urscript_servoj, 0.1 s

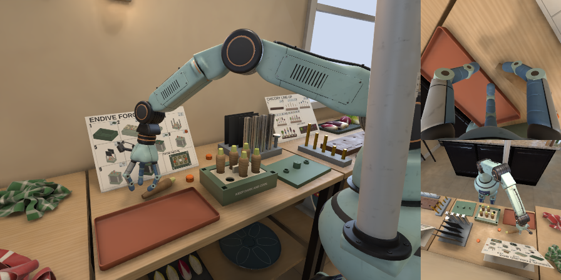R joints -37 56 64 13 49 102, 470 458 63, -8 25 -96, 29 -92 -26, 48, tips 0 -32 146, 28 16 146, -28 16 146. Torso joints 274. Base. Camera -180 585 449, 80 -50 -34, -54 -84 0
servoj([-0.6525, 0.9785, 1.1145, 0.2216, 0.8633, 1.7726])
rq_move(168)
set_thumb([0.000, -0.032, 0.146])
set_index([0.028, 0.016, 0.146])
set_middle([-0.028, 0.016, 0.146])
set_torso([0.274])
set_base([0.000, 0.000, 0.0000])

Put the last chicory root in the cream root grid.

servoj([-0.6472, 0.9881, 1.1165, 0.2245, 0.8526, 1.7638])
rq_move(167)
set_thumb([0.000, -0.032, 0.147])
